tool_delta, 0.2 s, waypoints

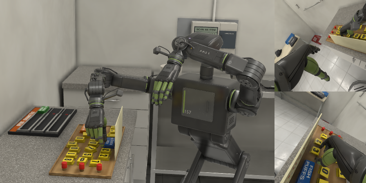R -118 618 1453, 21 98 -2, -13 0 -99, 23, tips 15 21 124, 15 73 125, 6 43 74, -10 40 66, -21 39 59. L 112 433 1470, 0 100 0, 55 0 83, 96, tips 15 12 123, 21 -106 124, 4 -106 125, -13 -107 122, -28 -104 102. Base. Camera 671, 1 27 96, 100 -3 0

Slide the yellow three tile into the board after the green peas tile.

R509511505501501495501t500500500i500499500m500500500r500500500l500500500 L500500500500500500500 B500500500
